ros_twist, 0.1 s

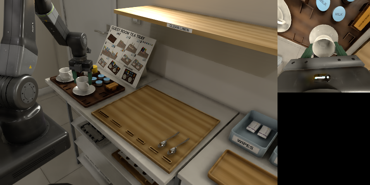R 423 130 934, 0 0 -100, 50 -87 0, 71. Base. Camera -119 -700 1459, 66 54 -52, 65 -76 4

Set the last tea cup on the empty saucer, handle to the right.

twist: {linear: {x: 0.006, y: 0.007, z: -0.055}, angular: {x: 0.03, y: 0.04, z: -0.01}}
gripper: {position: 0.061}
cmd_vel: {linear: {x: 0.000, y: 0.000}, angular: {z: 0.00}}
